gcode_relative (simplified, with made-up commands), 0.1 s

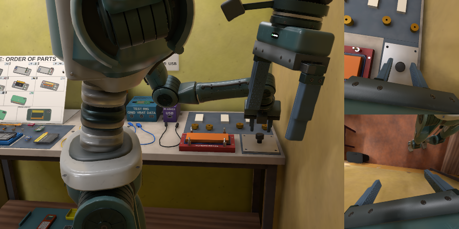R 224 -331 337, -17 2 -98, -1 100 2, 110. L 500 271 61, 21 48 -85, 91 -41 0, 44. Base. Camera 1 -751 500, 18 93 -33, 98 -20 -3

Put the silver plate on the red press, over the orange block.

T2 G91 G1 X-0.2 Y-0.5 Z-5.0 A0.2 B-0.1 C0.1 S44.2
